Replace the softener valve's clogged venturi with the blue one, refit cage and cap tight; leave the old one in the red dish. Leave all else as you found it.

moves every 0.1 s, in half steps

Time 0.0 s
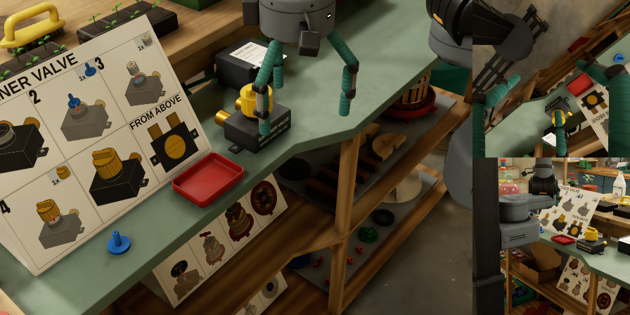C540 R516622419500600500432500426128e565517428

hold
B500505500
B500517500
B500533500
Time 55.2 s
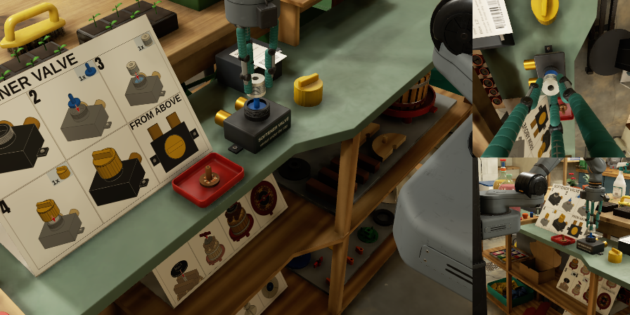C540 R502646482500600500599500488035e538538452

R500522500
R500528500
R500528500e498518507
R500526500
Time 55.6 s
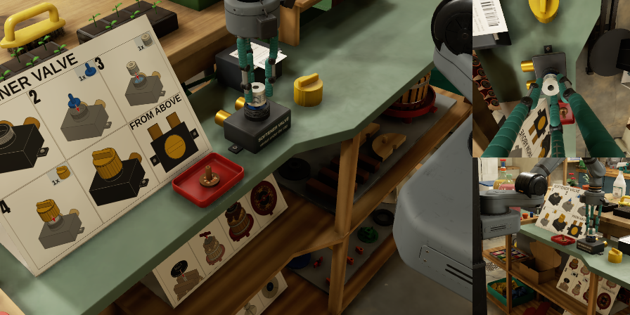C540 R502652482500600500599500488035e536541453

R503524500
R501514499
hold
R500504500
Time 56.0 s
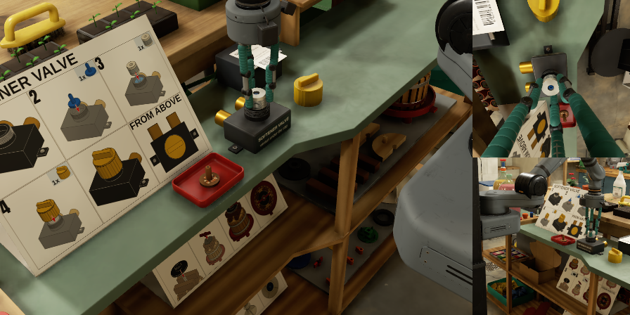C540 R502655482500600500599500488035e536542454

hold
R500504500500500500517
hold
hold
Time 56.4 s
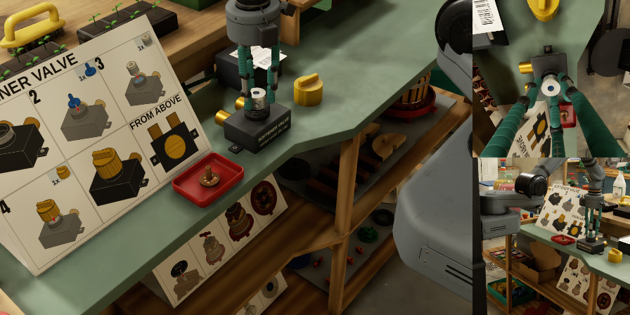C540 R502655482500600500599500488046e536543454

R500500500
hold
hold
R500496500
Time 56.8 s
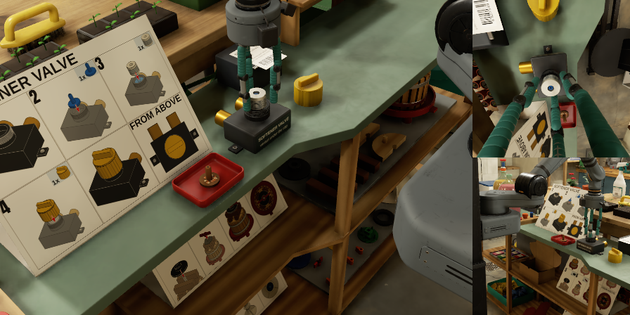C540 R502655482500600500599500488052e536543454

R500472500
R503446503500504500539
R514432517500514500500
R532436533499522499500
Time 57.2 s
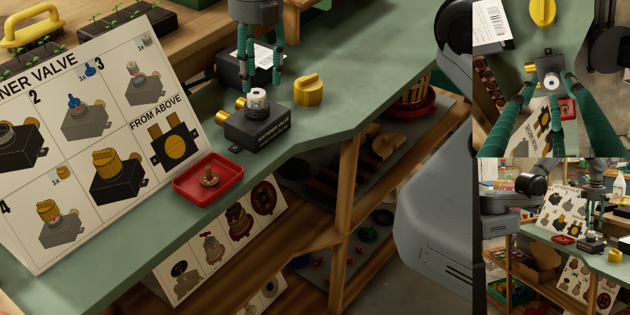C540 R504643485500600501598501481061e540538452

R552472555499526499500
R565512568500528500500
R572532573500530500500
R572534573500530500500
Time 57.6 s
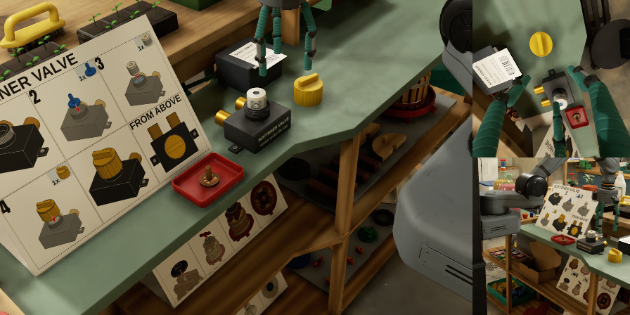C540 R518645499500600500592500460092e548539459

R569534570500528500500
R563534567500524500500
R548538551501516499500
R533538532
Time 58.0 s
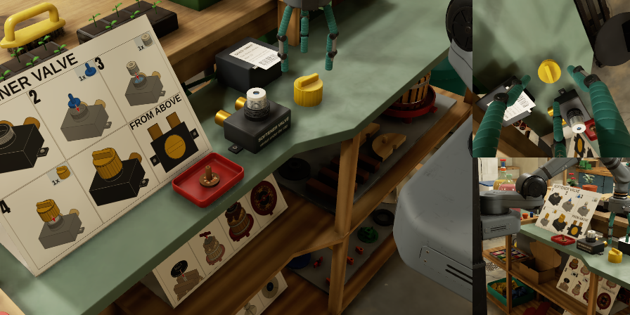C540 R531654511500600499585499447091e554546469

R512522513
R501506504
hold
hold
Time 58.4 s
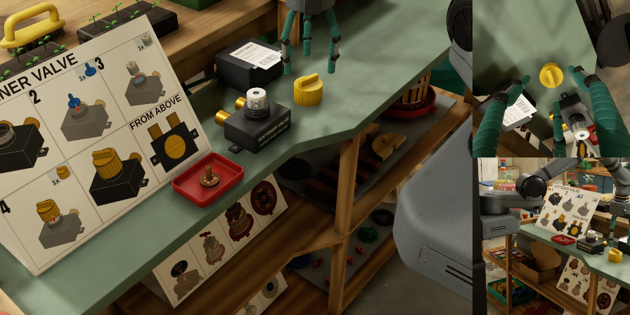C540 R532655512500600500585500447092e555547471

R500518500
R500538500
R500552500
R501554501
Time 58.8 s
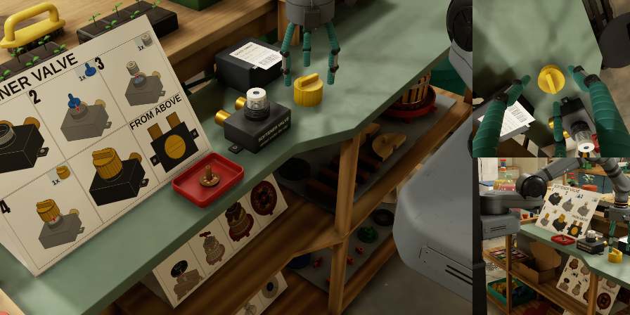C540 R532664512501600500585499447091e553551473

R501546501
R500536500
R500520500
hold
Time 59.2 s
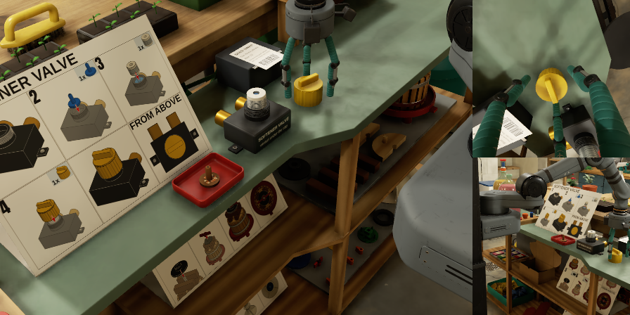C540 R532670513500600500585500447092e552556475

hold
R501500499500500500460
R500500500500500500460
R500500500500500500460
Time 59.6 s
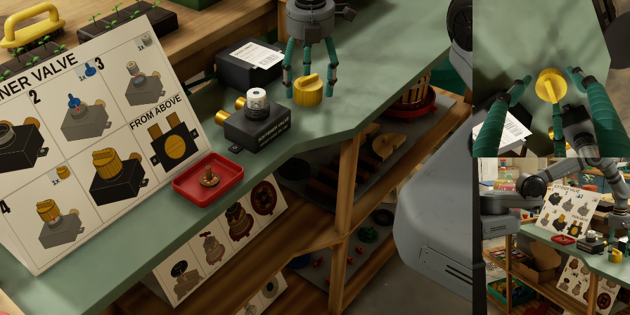C540 R532670512500600500585500447082e552556475

R500500500500500500460
R500500500500500500460
R500500500500500500460
R500500500500500500490
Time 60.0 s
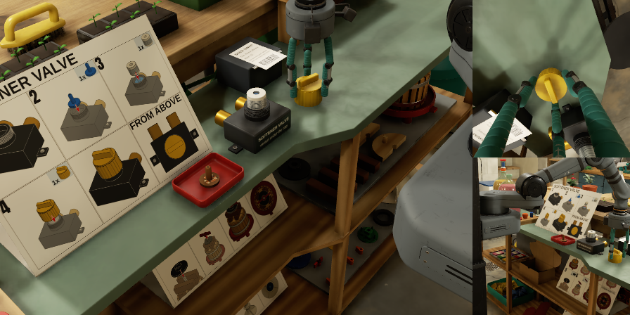C540 R532670512500600500585500447063e552556475

R500500500500500500490
R500500500500500500490
hold
hold
hold
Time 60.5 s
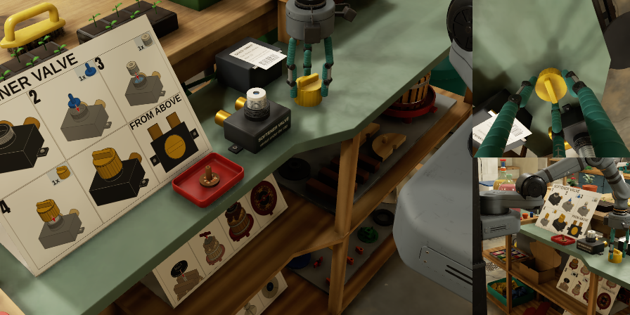C540 R532670512500600500585500447063e552556475

R497472497
R489444491500496500500
R475428474500486500500
R459428456500478500500
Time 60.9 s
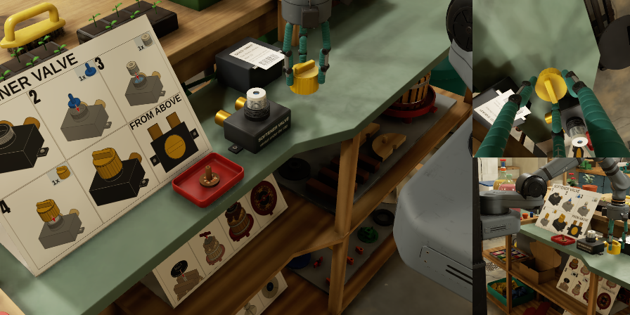C540 R528658509500600501588501453063e552549471

R445434445499474499500
R438440437497474500500
R437444436497472500500
R438446435499472499500
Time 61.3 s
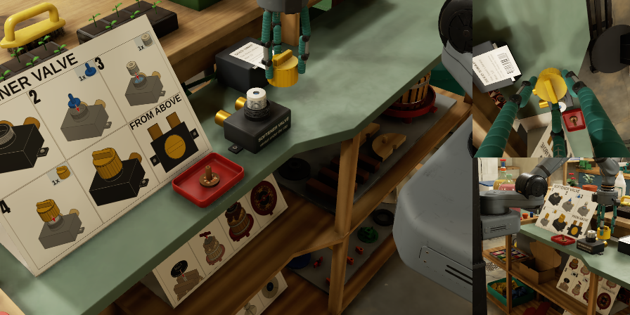C540 R515645495500600500596500472063e547539460

R437448433499474499500
R438456435500474500500
R450492451500482500500
R468530469497492500500
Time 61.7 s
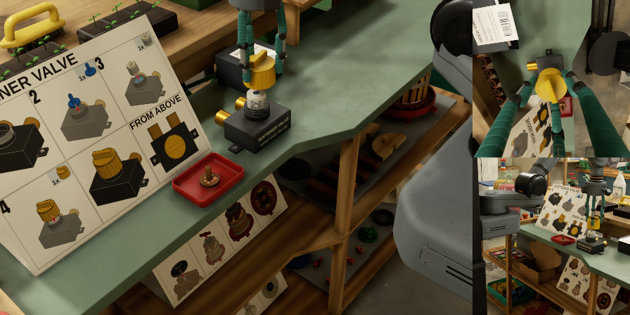C540 R503640483501600501599499488063e541535450

R485544487
R496540496
R501536499501500501500
R501532499
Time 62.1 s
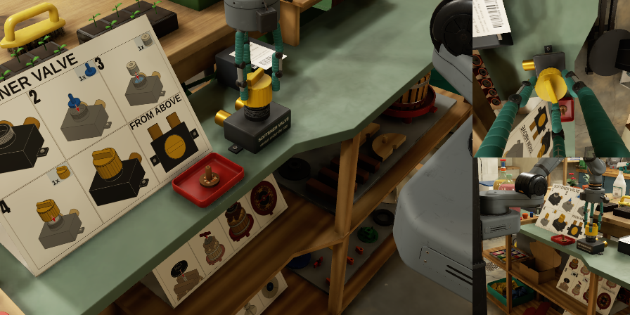C540 R502649482500600500599500488063e537539452

R500520500
hold
hold
hold
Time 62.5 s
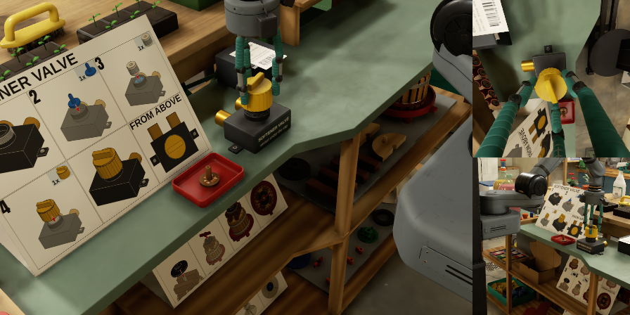C540 R502651482500600500599500488063e536540453

R500502500
R499504501
R499508501
R500510500
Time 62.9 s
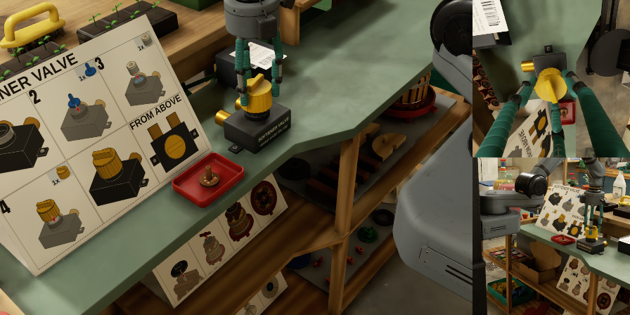C540 R502652482500600500599500488063e536540453

R500510500
R499508501500508500500
R499510501500546500500
R499510501500586500500
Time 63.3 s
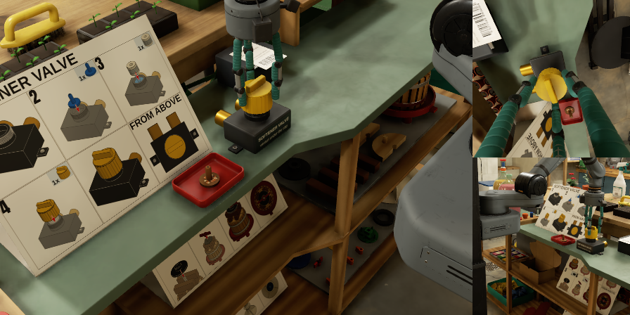C540 R502652482500600500594500465063e535541453

R499510501500604500500e500504503
R499510501500608500500
R499510501500608500500
R499510501500610500500
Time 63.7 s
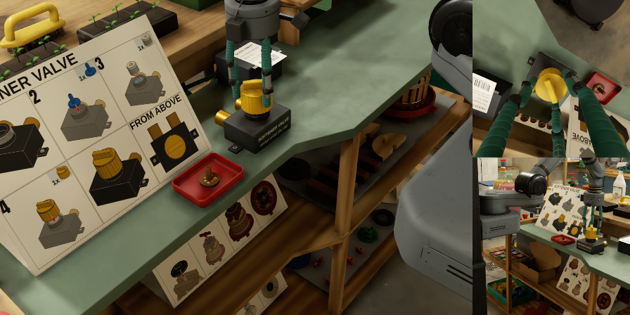C540 R502652482500600500539500408063e535540453

R499510501500610500500
R499508501500610500500
R499508501500608500500
R499508501500608500500
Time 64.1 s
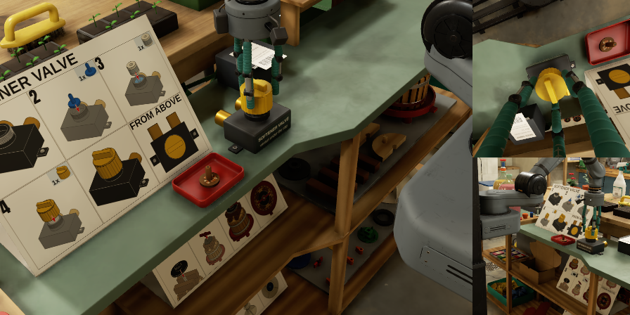C540 R502652482500600500460500408063e534539453

R499508501500608500500
R499508501499610499500
R499508501499610499500
R499508501499610499500
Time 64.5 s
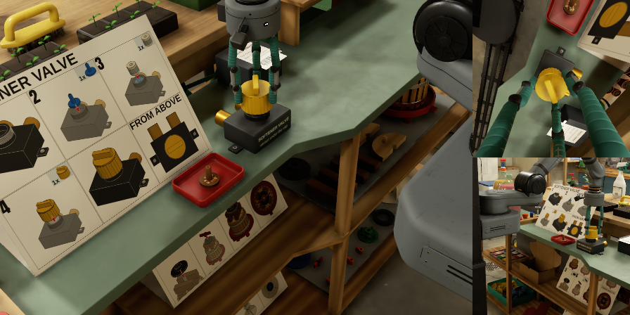C540 R502652482499600500406500467063e533539453

R499508501499610499500
R499508501499608499500
R499508501499610499500
R499508501499610499500
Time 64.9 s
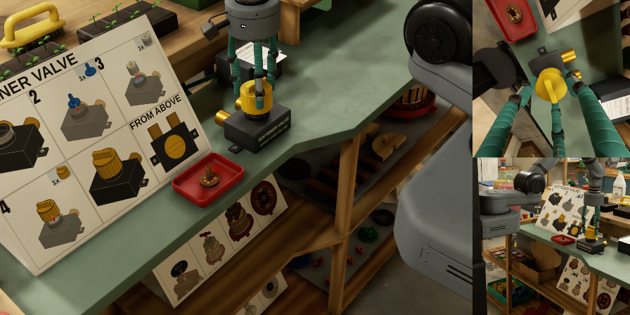C540 R502653482500600501412499547063e531538452

R499508501499610499500
R499508501499610499500
R499508501499610499500
R499508501499608499500e497504503
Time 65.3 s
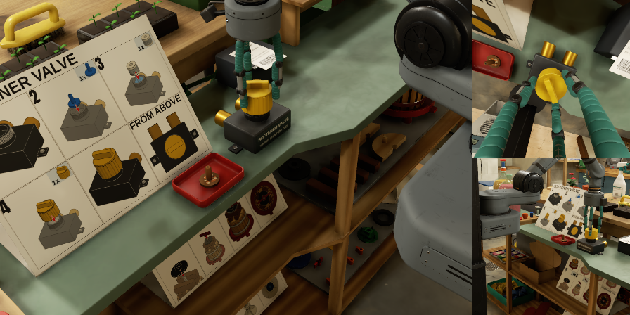C540 R502653482500600501474499597063e529538451

R499508501497608500500
R499508501499608501500
R499508501499610501500
R499506501499602501500
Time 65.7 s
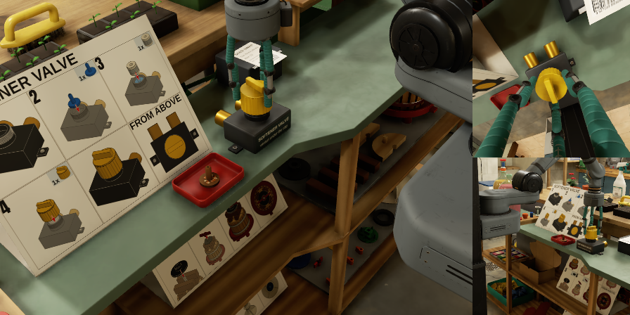C540 R502653482500600501552500585063e529538450

R499506501499564501500
R499506501499524501500
hold
hold
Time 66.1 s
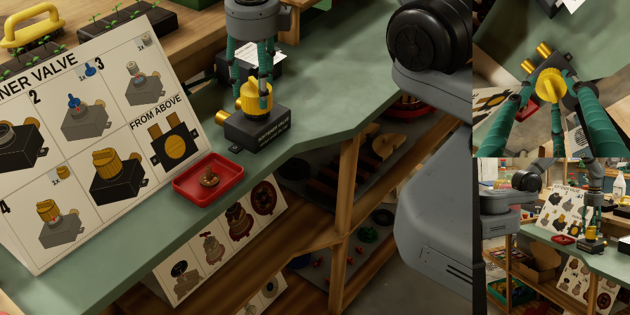C540 R502653482500600500567500574063e528538450

R499506501499498501515
R499506501499488501500
R499506501499450501500
R500500500500412500500
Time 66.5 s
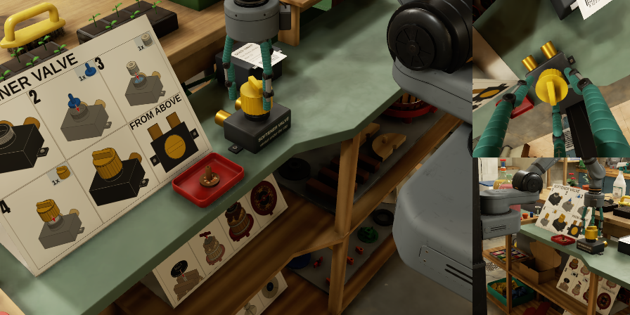C540 R502654482500600500546500589078e528538451

R501498499500394500500
R501500499499388501500
R500500500499390501500
R500500500500390500500
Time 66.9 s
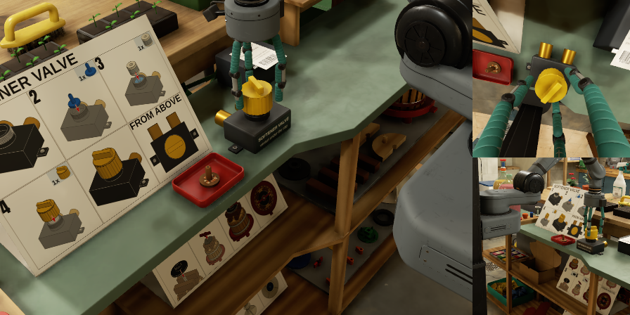C540 R502653482500600500465500594078e529538451

R500500500500390500500
R500500500499390501500
R500498500499390501500
R500498500499390501500
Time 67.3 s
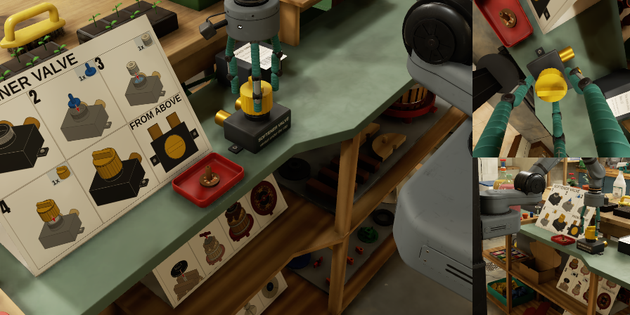C540 R501653482500600500407500537078e531538452

R500500500499390501500
R501502499500390500500
R501500501500390500500
R500498500499390501500
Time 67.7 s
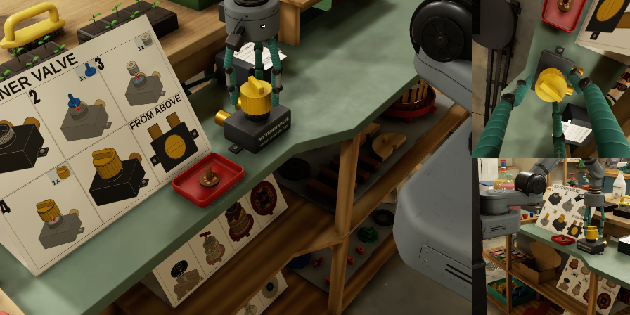C540 R502653482500600500410500456078e532539452

R500500500499390501500
R500500500500390500500
R500500500500390500500
R500498500499388501500
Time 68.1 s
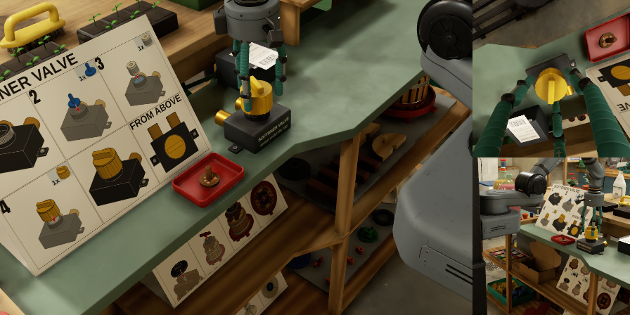C540 R502653482500600500473500404078e533539453

R501498499499390501500
R501500501500390500500e513506502
R500500500500390500500
R500500500500400500460
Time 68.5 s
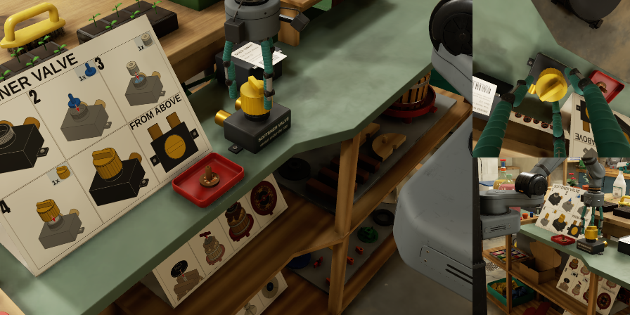C540 R502653482500600500553500415078e535540453

R500500500500440500460
R500500500500490500460
R500500500500546500500
R500502500500588500500
